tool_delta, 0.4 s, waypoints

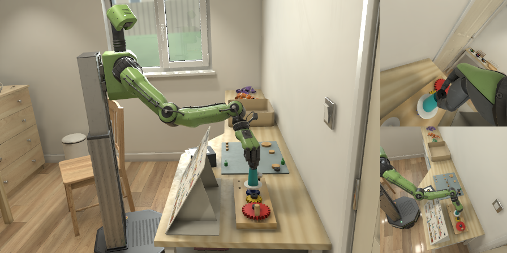R 210 564 1151, 3 100 -3, 26 -4 -97, 12, tips 13 27 125, 17 63 125, 6 45 69, -11 41 61. Base. Camera 737, -2 32 95, 100 6 0

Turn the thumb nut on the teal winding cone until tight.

R500499500500500500507t501495500i498505500m500500499r500500500 B500500500
